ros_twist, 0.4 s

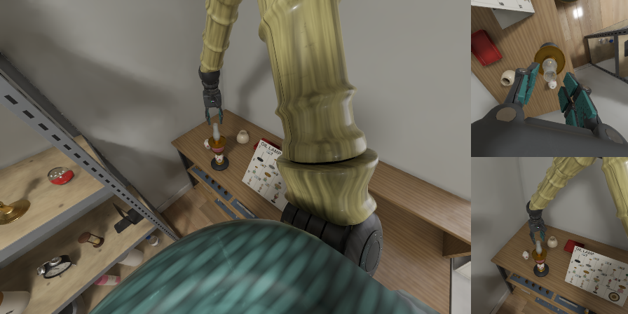R 713 -390 379, 0 0 -100, 49 87 0, 48. Base. Head -39 50. Camera 111 -49 880, 50 -40 -76, -62 -78 0

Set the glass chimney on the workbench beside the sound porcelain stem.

twist: {linear: {x: -0.001, y: 0.001, z: -0.045}, angular: {x: 0.00, y: 0.00, z: 0.00}}
gripper: {position: 0.048}
cmd_vel: {linear: {x: 0.000, y: 0.000}, angular: {z: 0.000}}
head: {pan: 0.00, tilt: 0.00}
